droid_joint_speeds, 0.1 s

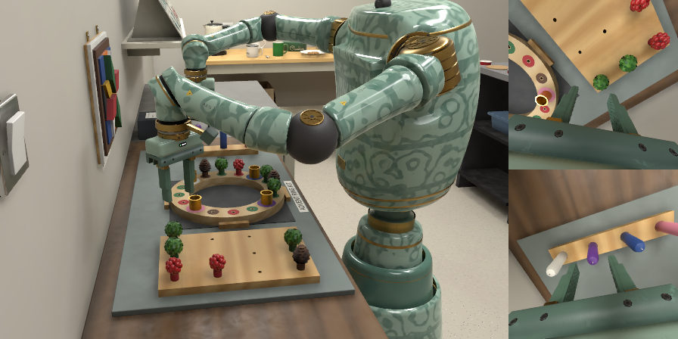R joints 105 61 -106 94 -116 95 99, 503 -374 136, 0 0 -100, -100 8 0, 48. L joints 78 30 -62 78 115 -128 -143, 572 206 141, -1 -1 -100, 78 63 -1, 48. Torso joints 307. Base. Camera 564 1165 557, -14 -92 -36, -99 16 0

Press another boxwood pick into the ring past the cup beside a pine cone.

[0.00, 0.00, 0.00, 0.00, 0.00, 0.00, 0.00, 0.56, -0.37, -0.13, 0.14, -0.38, -0.64, 0.54, -0.37, 0.56, 0.000, 0.000, 0.000, 0.00]
